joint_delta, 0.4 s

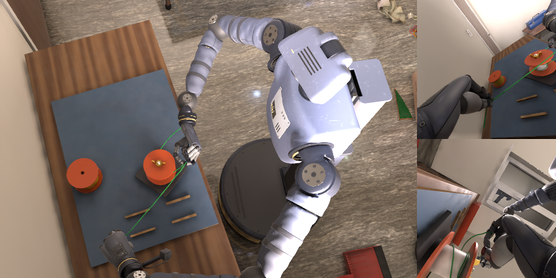R joints 35 44 -69 110 -46 21 10, 440 30 923, 69 70 -18, -70 71 4, 0, tips 17 41 106, 20 50 108, 6 45 63, -10 43 56, -22 42 51. L joints 63 49 -51 68 112 -66 -58, 643 272 1015, 14 -28 -95, -43 85 -31, 0, tips 16 -44 125, 24 -51 126, 7 -48 126, -10 -43 56, -22 -42 51. Torso joints 714. Base. Camera 429 506 2355, -7 -36 -93, -99 15 1

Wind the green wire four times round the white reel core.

R461547545513538592453501t503519487i504482486m500500501r500500500l500500500 L485558490737423594680500t502475490i496514495m498512493r500500500l501501500 B500500500
